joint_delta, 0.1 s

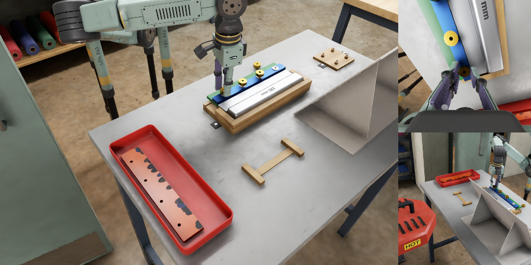R joints 45 118 -74 106 -58 95 167, 637 123 74, 0 0 -100, 99 -16 0, 24. Torso joints 568. Base. Camera 1213 -238 603, -62 30 -73, 45 89 -1

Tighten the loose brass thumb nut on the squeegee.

R500500500500500500500510
